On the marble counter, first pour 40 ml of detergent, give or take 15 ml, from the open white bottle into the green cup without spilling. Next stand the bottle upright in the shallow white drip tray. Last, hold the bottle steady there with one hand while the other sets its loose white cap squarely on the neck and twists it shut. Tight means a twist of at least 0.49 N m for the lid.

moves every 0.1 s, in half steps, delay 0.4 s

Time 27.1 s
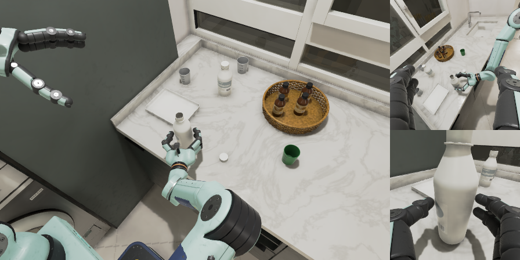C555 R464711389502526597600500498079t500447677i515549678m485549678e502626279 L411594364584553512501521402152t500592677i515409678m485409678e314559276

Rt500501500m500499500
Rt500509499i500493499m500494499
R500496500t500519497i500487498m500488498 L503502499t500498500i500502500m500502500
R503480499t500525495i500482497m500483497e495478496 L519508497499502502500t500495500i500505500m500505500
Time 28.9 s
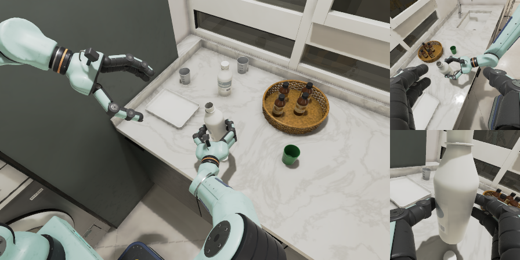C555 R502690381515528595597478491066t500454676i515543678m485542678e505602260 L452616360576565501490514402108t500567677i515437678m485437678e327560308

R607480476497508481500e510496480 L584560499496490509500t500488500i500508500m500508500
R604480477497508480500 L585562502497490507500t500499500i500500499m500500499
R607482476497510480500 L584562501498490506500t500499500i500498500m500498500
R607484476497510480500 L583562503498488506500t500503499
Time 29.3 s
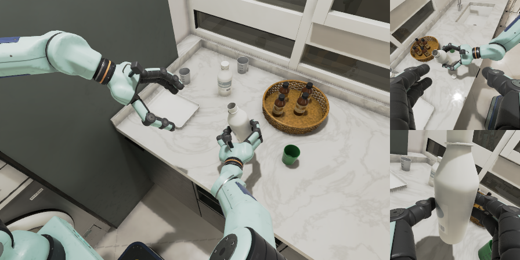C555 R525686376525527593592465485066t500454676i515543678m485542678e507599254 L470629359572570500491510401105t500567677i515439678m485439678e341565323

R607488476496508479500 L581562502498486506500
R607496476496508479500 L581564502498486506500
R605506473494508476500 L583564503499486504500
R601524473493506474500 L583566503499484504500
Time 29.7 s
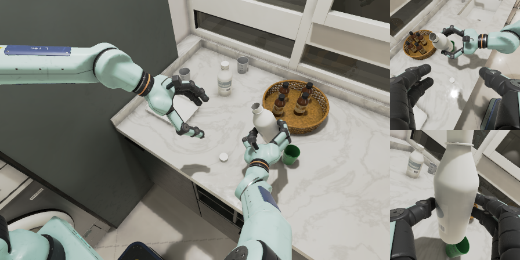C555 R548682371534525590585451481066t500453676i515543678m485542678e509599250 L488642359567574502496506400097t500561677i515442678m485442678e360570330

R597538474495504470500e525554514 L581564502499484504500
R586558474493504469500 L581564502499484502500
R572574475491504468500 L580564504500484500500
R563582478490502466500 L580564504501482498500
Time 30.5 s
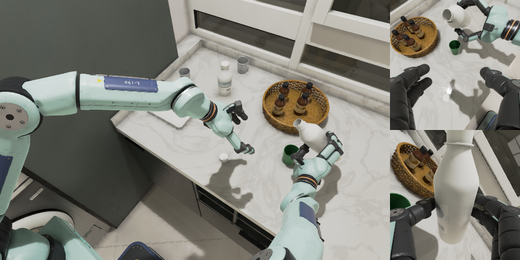C555 R590693360549517585560422481066t500453676i515543678m485542678e519617252 L523670360560579511516502401100t500562676i515440678m485440678e400588327

R513522494491502468500 L566550502502484494500
R508512497491500473500 L553538502502488494500
R504506500493500480500 L536528501502492494500
L519512501501496496500
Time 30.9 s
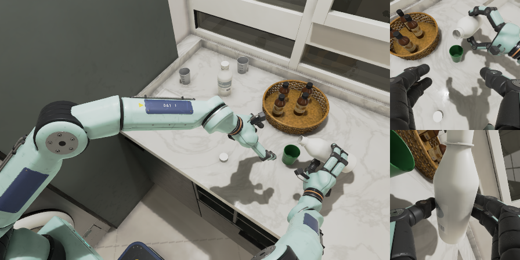C555 R600708356553511584537408489066t500453676i515543678m485542678e523633256 L541684360559578518528500404100t500562676i515440678m485440678e419603321

R500498500
R500498500501500498500 L499498502
R500498500
hold
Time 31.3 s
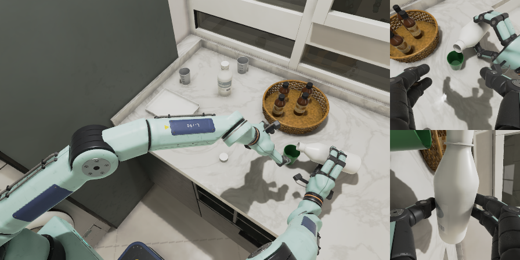C555 R602712355555506584518402495066t500453676i515543678m485542678e523640258 L552693360560577523536500407100t500562676i515440678m485440678e429616316

hold
hold
hold
hold
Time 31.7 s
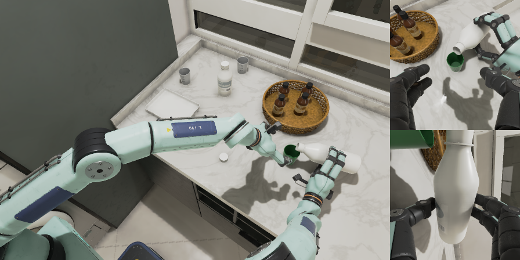C555 R602712356555505584516401495066t500453676i515543678m485542678e523641258 L553694360560576524537500407100t500562676i515440678m485440678e430617316

hold
R499494502496500488500 Lt500494501i500503500m500503500
R500490504494500478500 Lt500491501i500506500m500506500
Lt500488500i500510500m500510500
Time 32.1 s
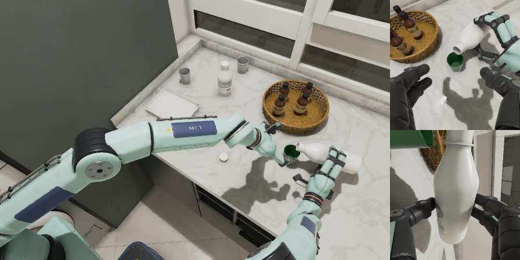C555 R602712356555505584517402495066t500453676i515543678m485542678e523640258 L553694360560576524537500407100t500562676i515440678m485440678e430617316

Li500511500m500511500
Li500512500m500512500
Lt500495500i500512500m500512500
Lt500493500i500511500m500511500
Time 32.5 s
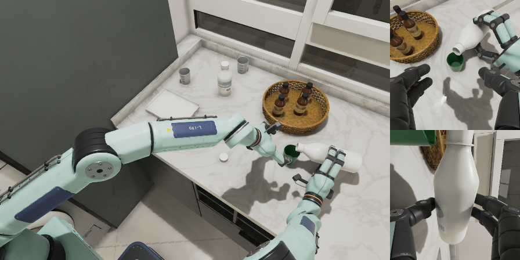C555 R602711356555503584509400497066t500453676i515543678m485542678e522641259 L553694360560576524537500407093t500558677i515442678m485442678e430617316

Lt500490500i500505500m500505500
Lt500495500i500504500m500504500
R500498500499500497500 Lt500495500
R498496499498502495500 Li500504499m500504499
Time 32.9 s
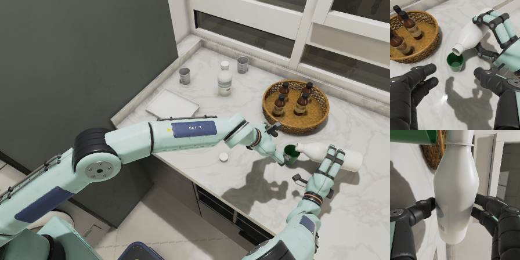C555 R603711356555502584507400498066t500453676i515543678m485542678e522641259 L553694360560576524537500407071t500549677i515455678m485455678e430617316

R498492499497502490500 Lt500499500i500501500m500501500
R497490501497500490500 Lt500499500
R499494502 Li500499500m500499500
hold
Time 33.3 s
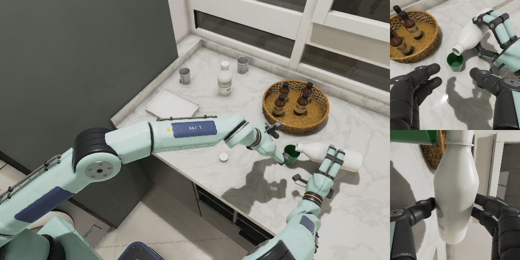C555 R603711356555502584507400498066t500453676i515543678m485542678e522641259 L553694360560576524537500407057t500541677i515462678m485462678e430617316

hold
hold
hold
hold
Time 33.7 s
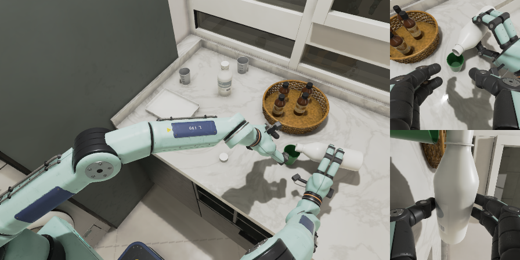C555 R602710356555501583501400500066t500453676i515543678m485542678e522641260 L553694360560576524537500407054t500539677i515463678m485463678e430617316

hold
R498494499500500496500
R497490501499500493500
R497490501498500495500
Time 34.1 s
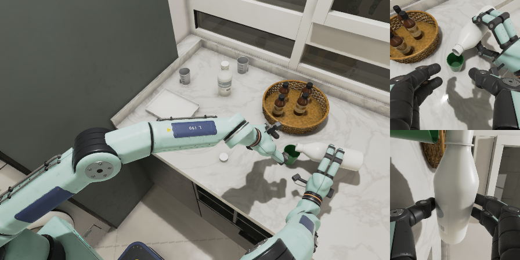C555 R602710356555501583502400500066t500453676i515543678m485542678e522641260 L553694360560576524537500407054t500539677i515462678m485462678e430617316

hold
hold
hold
hold
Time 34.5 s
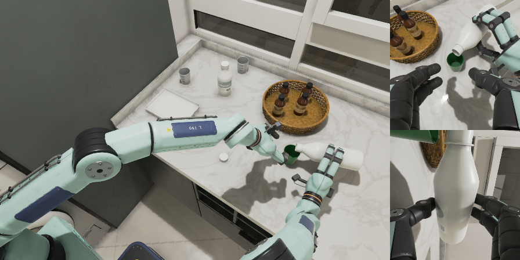C555 R602709356555500583499400500066t500453676i515543678m485542678e522641260 L553694360560576524537500407054t500539677i515462678m485462678e430617316

hold
hold
R498494499499500493500
R498488499498500488500
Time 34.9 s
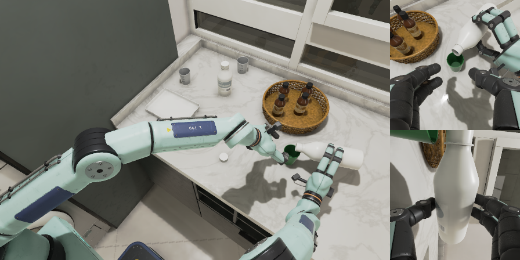C555 R602708356555500583498400501066t500453676i515543678m485542678e521640260 L553694360560576524537500407054t500539677i515462678m485462678e430617316

hold
hold
hold
hold
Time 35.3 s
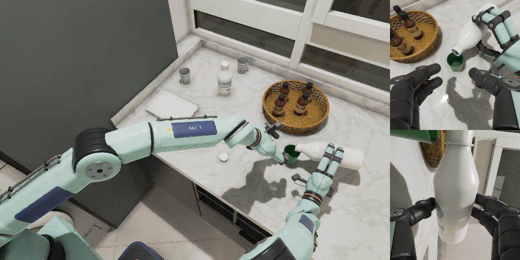C555 R602708356555499583497400501066t500453676i515543678m485542678e521640260 L553694360560576524537500407054t500539677i515462678m485462678e430617316

hold
hold
R499496502499500497500
R499494502498498495500
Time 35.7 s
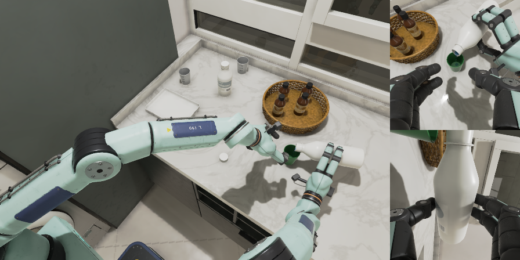C555 R602707356555498583493400502066t500453676i515543678m485542678e521640260 L553694360560576524537500407054t500539677i515462678m485462678e430617316

hold
hold
hold
hold
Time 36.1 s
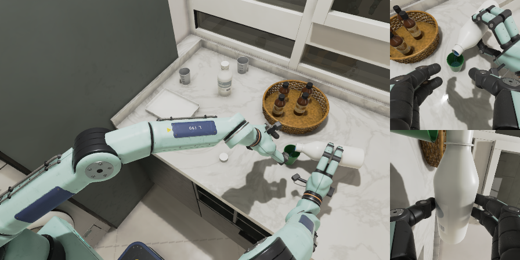C555 R602707356555498583493400502066t500453676i515543678m485542678e521640260 L553694360560576524537500407054t500539677i515462678m485462678e430617316

hold
hold
R498496499500502500500
R498496499498502499500
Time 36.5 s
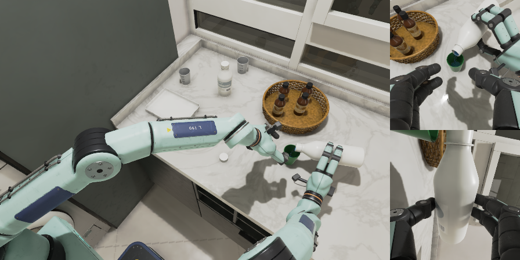C555 R602707356555497584491400503066t500453676i515543678m485542678e521640260 L553694360560576524537500407054t500539677i515462678m485462678e430617316

hold
hold
hold
hold
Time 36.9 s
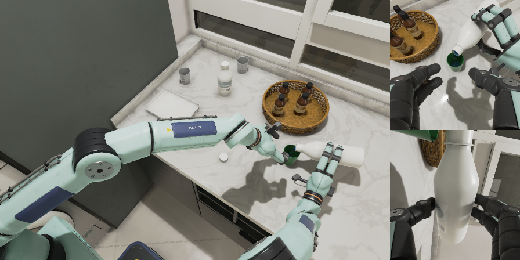C555 R602707356555498583491400503066t500453676i515543678m485542678e521640260 L553694360560576524537500407054t500539677i515462678m485462678e430617316

hold
hold
R500500500502500501500
R500502500503500503500
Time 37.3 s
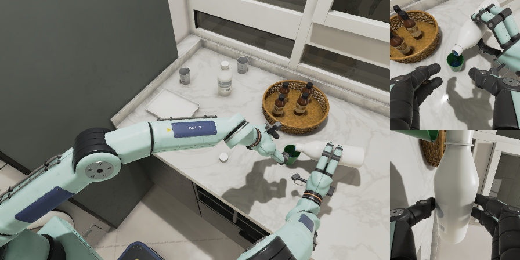C555 R602706356555498583491400504066t500453676i515543678m485542678e521639261 L553694360560576524537500407054t500539677i515462678m485462678e430617316

hold
hold
hold
hold
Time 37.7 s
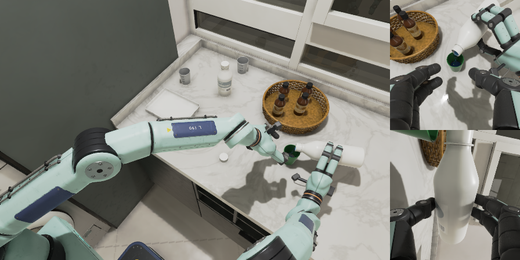C555 R602706356555498583491400503066t500453676i515543678m485542678e521639261 L553694360560576524537500407054t500539677i515462678m485462678e430617316

R500498500
hold
hold
R500498500501500498500
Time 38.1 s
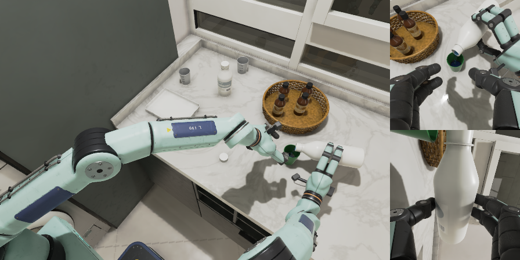C555 R602707356555498583492400502066t500453676i515543678m485542678e521640260 L553694360560576524537500407054t500539677i515462678m485462678e430617316

hold
R498498499
hold
hold
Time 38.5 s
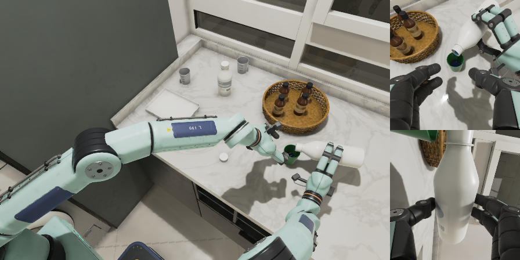C555 R602707356555498583492400502066t500453676i515543678m485542678e521640260 L553694360560576524537500407054t500539677i515462678m485462678e430617316

hold
hold
hold
hold
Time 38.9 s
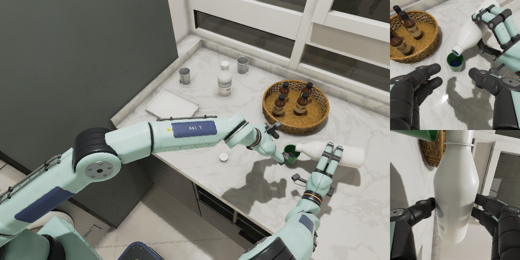C555 R602707356555497583492400502066t500453676i515543678m485542678e521640260 L553694360560576524537500407054t500539677i515462678m485462678e430617316

R502512501503500514500e499502504
R504524500508500529500e500504500
R503526499510500534500
R503520497509500532500
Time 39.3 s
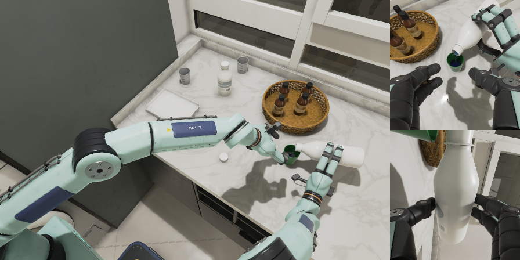C555 R602707356555497583492400502066t500453676i515543678m485542678e521640260 L553694360560576524537500407054t500539677i515462678m485462678e430617316

R500510500505500519500
hold
hold
hold
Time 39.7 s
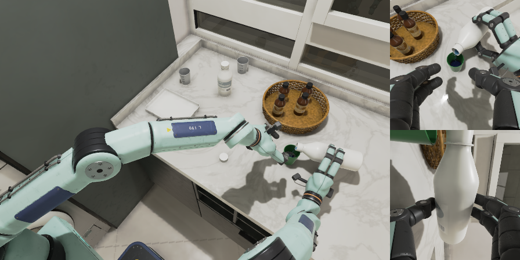C555 R603711356555502583508400497066t500453676i515543678m485542678e522641260 L553694360560576524537500407054t500539677i515462678m485462678e430617316

hold
hold
hold
hold
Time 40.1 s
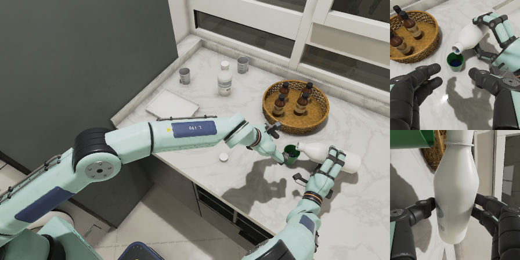C555 R603712356555505583517402495066t500453676i515543678m485542678e522641259 L553694360560576524537500407054t500539677i515462678m485462678e430617316

hold
hold
hold
hold
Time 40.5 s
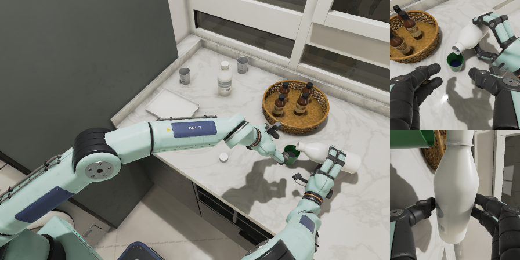C555 R603712356555505583517402495066t500453676i515543678m485542678e522641259 L553694360560576524537500407054t500539677i515462678m485462678e430617316

hold
hold
hold
hold
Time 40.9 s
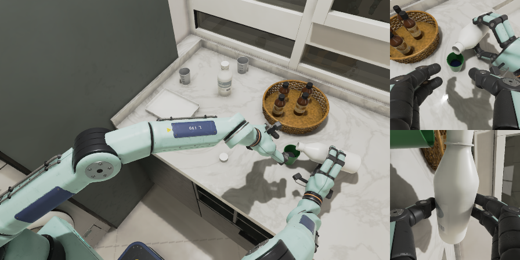C555 R603712356555505583517402495066t500453676i515543678m485542678e522641259 L553694360560576524537500407054t500539677i515462678m485462678e430617316

hold
hold
hold
hold
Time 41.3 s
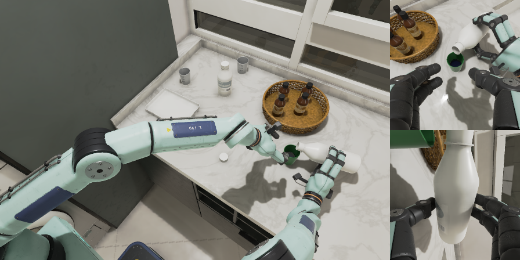C555 R603712356555505583517402495066t500453676i515543678m485542678e522641259 L553694360560576524537500407054t500539677i515462678m485462678e430617316

hold
R498500499504500510500 L488504504497494503500
R496502499509498521500 L474510507493488508500t500496500i500502500m500502500
R492502499510498528500 L462516509489482513500t500499500i500501500m500501500
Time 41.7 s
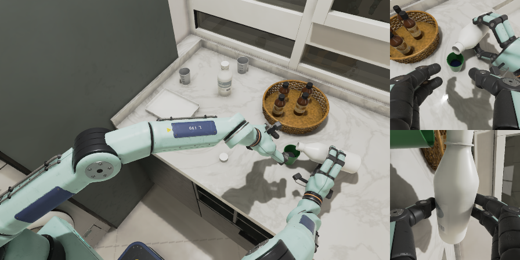C555 R603712356555505583517402495066t500453676i515543678m485542678e522641259 L553694360560576524537500407054t500539677i515462678m485462678e430617316

R488500502511500532500 L455522510485478516500
R487484506510500534500 L448524512483476517500
R485472505510500534500 L445526515482474519500
R483464504510500534500 L443526514482474519500
